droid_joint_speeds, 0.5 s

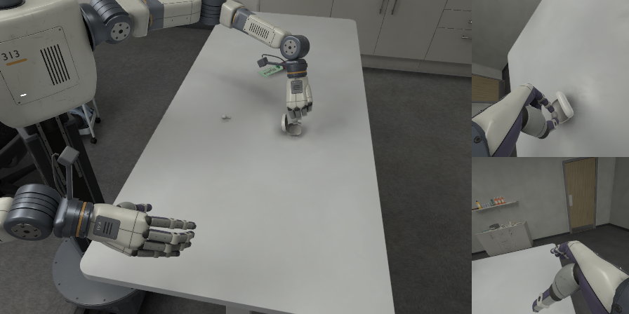R joints 55 32 -53 96 -113 39 -130, 619 16 195, -4 79 -61, 96 20 20, 96, tips 15 -12 123, 21 106 124, 4 106 125, -13 107 122, -28 104 102. L joints -18 83 9 82 104 -59 -69, 449 604 49, 3 28 -96, -66 72 19, 5, tips 15 -33 124, 16 -60 124, 7 -45 63, -10 -43 56, -22 -41 51. Torso joints 752. Base. Camera 1022 -173 745, -55 49 -68, 67 75 1

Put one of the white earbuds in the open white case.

[0.00, 0.00, 0.00, 0.00, 0.00, 0.00, 0.00, 0.00, 0.000, 0.000, 0.000, 0.000, 0.000, 0.000, 0.000, 0.000, 0.000, 0.000, 0.000, 0.000, 0.000, 0.000, 0.000, 0.01, -0.06, -0.06, 0.00, -0.05, 0.06, 0.00, 1.00, 0.000, 0.000, 0.000, 0.000, 0.000, 0.000, 0.000, 0.000, 0.000, 0.000, 0.000, 0.000, 0.000, 0.000, 0.000, -0.001, 0.000, 0.000, 0.000]
